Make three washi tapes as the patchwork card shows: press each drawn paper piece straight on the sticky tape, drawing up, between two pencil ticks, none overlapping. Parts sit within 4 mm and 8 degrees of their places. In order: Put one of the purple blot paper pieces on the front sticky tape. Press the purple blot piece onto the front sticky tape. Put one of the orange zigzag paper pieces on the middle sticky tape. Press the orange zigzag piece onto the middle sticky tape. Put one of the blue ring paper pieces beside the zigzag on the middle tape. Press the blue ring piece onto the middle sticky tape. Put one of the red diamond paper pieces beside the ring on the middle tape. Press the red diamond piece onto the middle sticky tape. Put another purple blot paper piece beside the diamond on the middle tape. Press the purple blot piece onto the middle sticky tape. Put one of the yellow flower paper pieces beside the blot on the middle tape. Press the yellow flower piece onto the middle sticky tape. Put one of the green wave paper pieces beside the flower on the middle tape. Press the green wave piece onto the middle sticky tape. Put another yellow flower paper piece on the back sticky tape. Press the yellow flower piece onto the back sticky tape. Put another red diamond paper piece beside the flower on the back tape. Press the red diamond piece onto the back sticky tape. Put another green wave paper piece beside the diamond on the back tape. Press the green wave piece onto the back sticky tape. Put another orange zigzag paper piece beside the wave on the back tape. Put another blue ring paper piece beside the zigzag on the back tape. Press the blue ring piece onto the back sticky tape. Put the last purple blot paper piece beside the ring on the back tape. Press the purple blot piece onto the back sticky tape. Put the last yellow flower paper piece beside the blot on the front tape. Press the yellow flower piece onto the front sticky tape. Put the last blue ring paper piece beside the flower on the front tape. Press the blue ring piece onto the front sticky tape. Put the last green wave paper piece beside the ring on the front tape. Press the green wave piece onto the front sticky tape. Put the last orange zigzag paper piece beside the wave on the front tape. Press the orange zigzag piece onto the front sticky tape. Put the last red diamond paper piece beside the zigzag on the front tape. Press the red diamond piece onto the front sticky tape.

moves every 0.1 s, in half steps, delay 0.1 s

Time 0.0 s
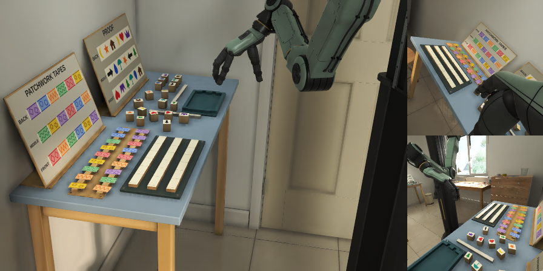C526 R534650656500600500402500478115t519487648i527625649m505626650r484626645e578620588

hold
Rm500498500
Ri497500500m500477498r500488501
Ri495500500m501448482r500451492
Ri493500499m502436455r502430465
Rm502454450r503441438
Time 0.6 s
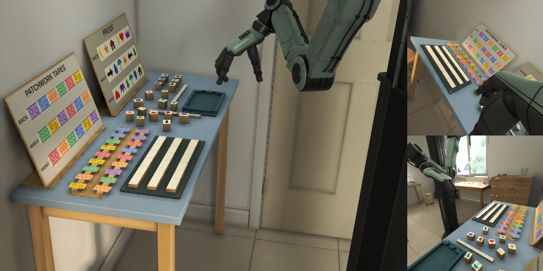C526 R534650656500600500402500478098t519487648i523624649m506585640r483591643e578620588

Rm502480465r504473445
hold
Rm500498492r500500491
Rm500500494
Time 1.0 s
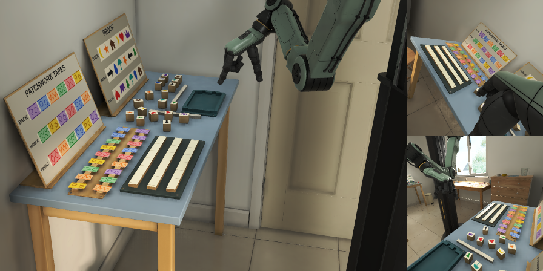C526 R534650656500600500402500478080t520487647i520621650m508552595r487549581e578620588

B500500498
B501500491
B503500481
B504500472
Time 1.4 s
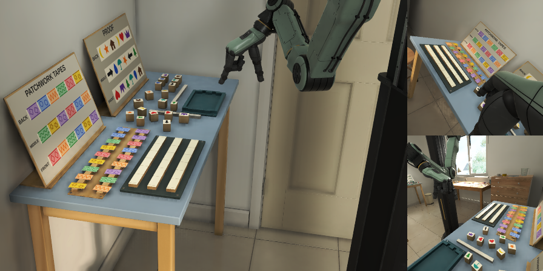C526 R535650657500600500402500480081t520487647i520621650m508553590r487549580e578620588

R501500502 B505500464
B506500457
B506500450
R502500499 B507500445
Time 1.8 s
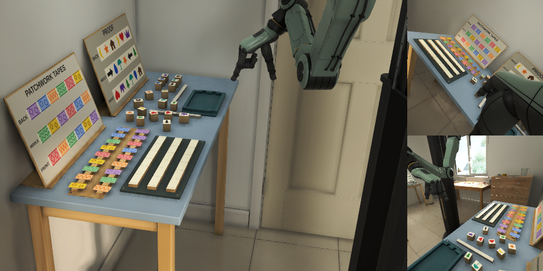C526 R548650665500600500400500492081t520487647i520621650m508553590r487549580e581620591

B508500441
B509499437
B509499435
B508499435
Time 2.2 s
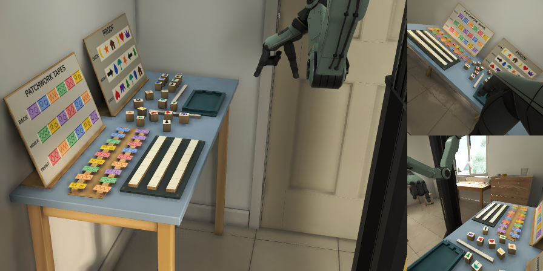C526 R566650672500600500400500508081t520487647i520621650m508553590r487549580e588620594

B508499437
B508499439
B508499442
B507500447
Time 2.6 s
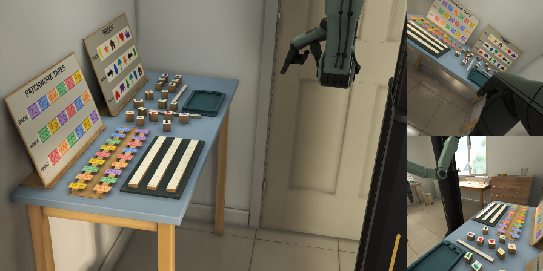C526 R592650678500600500404500529081t520487647i520621650m508553590r487549580e596620597

B507500452
B506500459
B504500466
B503500475
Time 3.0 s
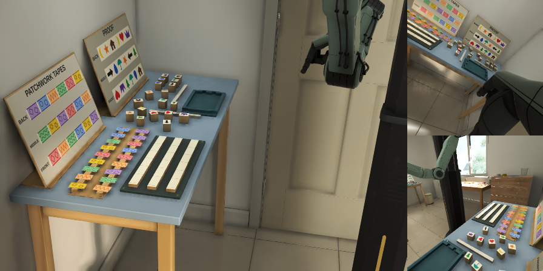C526 R608650678500600500409500542081t520487647i520621650m508553590r487549580e601620597

R498498499 B502500483
R496500499
R497500501
hold
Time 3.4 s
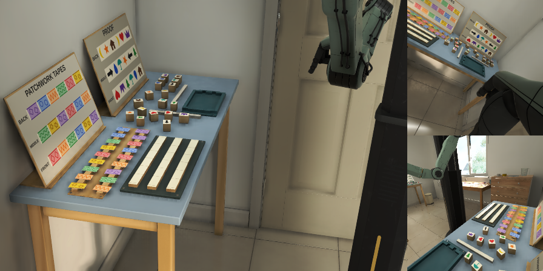C526 R613650678500600500411500546081t520487647i520621650m508553590r487549580e604620597

hold
hold
R500496500
R500486500e500486500
R500470500e500470500
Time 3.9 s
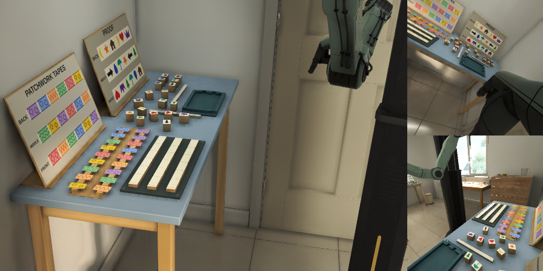C526 R613649678500600500411500546081t520487647i520621650m508553590r487549580e604620597

R500464500e500462500
R498470499e498468499
R498484499e498482499
hold
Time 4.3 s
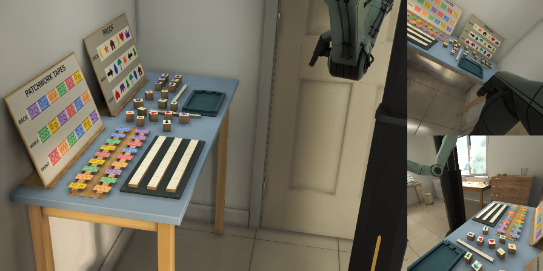C526 R613643678500600500411500546081t520487647i520621650m508553590r487549580e604613597

hold
hold
hold
R491502496t500503501i500498500
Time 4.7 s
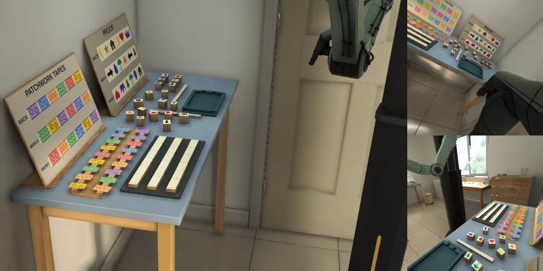C526 R613642678500600500411500546081t520487647i520621650m508553590r487549580e603613597

R476506494t500506501i500495500
R456510488500498500500t500509501i500493500
R436514485500496500500t500510500i500495498
R416520479500496500500t500510500i500497498
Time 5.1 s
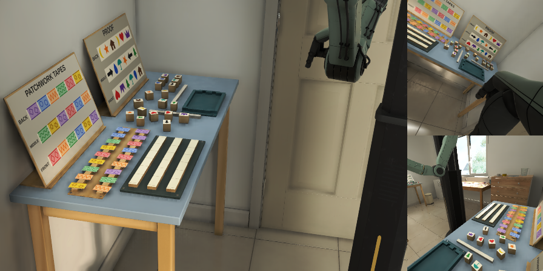C526 R606644676500600500411500545068t520495649i520612652m508553590r487549580e600615595

R401522476500496500500t500510500i500496499
R385526471502494501500t500511500i500493500
R372530466501492503500t500510497i500490496
R359534463499492502500t500510491i500489490
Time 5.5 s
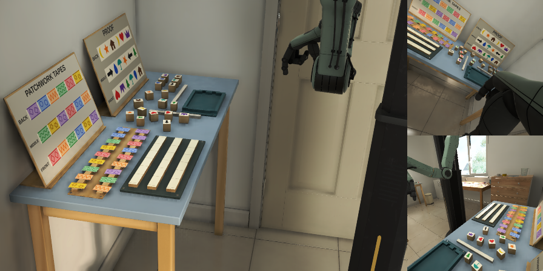C526 R583649670500600500409500541051t520508649i520604650m508553590r487549580e590621587

R350536462499492502500t501511484i501490485
R346538462501494503500t502509483i502491485
R346538462501494503500t501504490i501497492
R348538463501492503500t501504495i500499498
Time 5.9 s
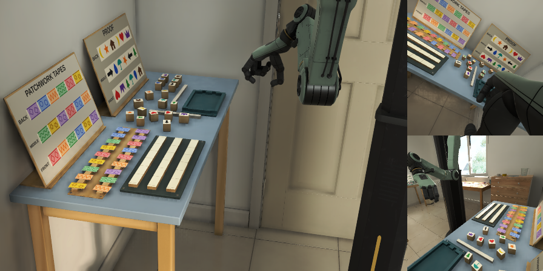C526 R550657662500600500407501536030t522522631i522590633m508553590r487549580e579625575

R352536463501492503500t501506498i500499503m500500499r500500499
R352538463501492503500t500501499i500499498m500500499r499500500
R351538465502492504500t499500502i500497499r500500499
R350540462502494504500t500507500i502490496m500500497r500500497
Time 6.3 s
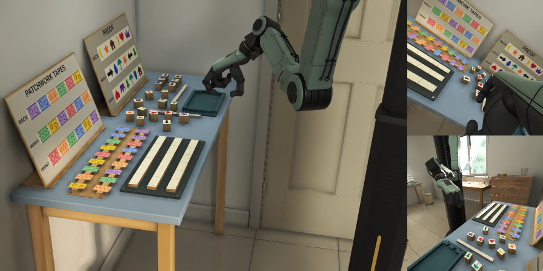C526 R522664654501600499405501531026t522526629i522589633m508553589r487549579e572627569

R348540463501494503500t501517496i503483493m500500496r500500496
R351540465501492503500t501498499i500502499m500500501r500500501
R359540468502494504500t500492500
R370538468502494504500
